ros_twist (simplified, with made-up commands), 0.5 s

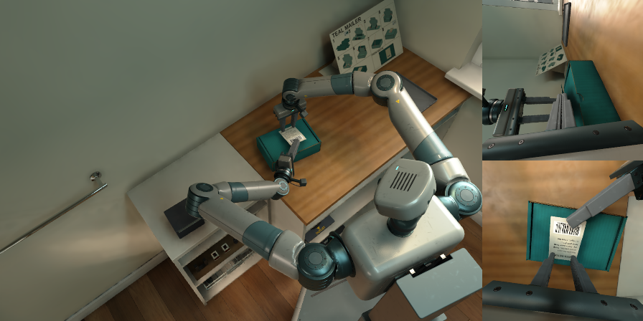R 738 -13 104, 10 0 -99, -3 100 0, 40. L 643 -6 101, 71 -69 -13, -19 -1 -98, 0. Base. Camera -193 480 1455, 53 -15 -84, -39 -92 -9

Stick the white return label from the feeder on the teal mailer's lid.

right_twist: {linear: {x: -0.001, y: 0.001, z: -0.031}, angular: {x: 0.00, y: 0.00, z: 0.00}}
right_gripper: {position: 0.040}
left_twist: {linear: {x: -0.001, y: 0.000, z: 0.000}, angular: {x: 0.00, y: 0.00, z: 0.00}}
left_gripper: {position: 0.000}
cmd_vel: {linear: {x: 0.000, y: 0.000}, angular: {z: 0.000}}
